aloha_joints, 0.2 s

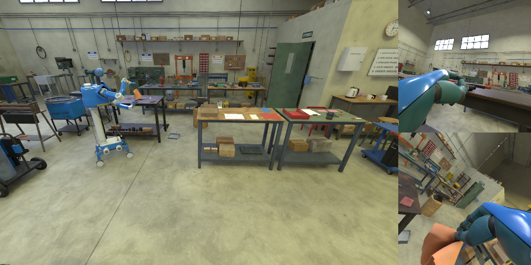R joints 46 69 -8 128 55 -86 47, 558 -243 458, 40 4 -91, 91 8 40, 0, tips 19 38 125, 22 52 126, 8 48 124. L joints 26 1 -48 67 -70 -110 147, 578 133 86, 80 47 -36, 24 -81 -54, 0, tips 33 -78 94, 30 -108 122, 5 -40 64. Torso joints 671. Base. Camera -59 -3141 988, 48 76 -43, 84 -54 0
[0.446, 0.022, -0.838, 1.178, -1.213, -1.926, 2.562, 0.00, 0.033, -0.078, 0.094, 0.030, -0.108, 0.122, 0.005, -0.040, 0.064, 0.807, 1.210, -0.148, 2.228, 0.962, -1.494, 0.813, 0.00, 0.019, 0.038, 0.125, 0.022, 0.052, 0.126, 0.008, 0.048, 0.124, 0.671, 0.000, 0.000, 0.000]

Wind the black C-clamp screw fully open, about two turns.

[0.387, 0.057, -0.830, 1.275, -1.257, -1.925, 2.523, 0.00, 0.033, -0.078, 0.094, 0.030, -0.112, 0.120, 0.005, -0.040, 0.064, 0.807, 1.209, -0.149, 2.229, 0.961, -1.495, 0.814, 0.00, 0.019, 0.074, 0.107, 0.018, 0.028, 0.114, 0.005, 0.039, 0.119, 0.671, 0.000, 0.000, 0.000]
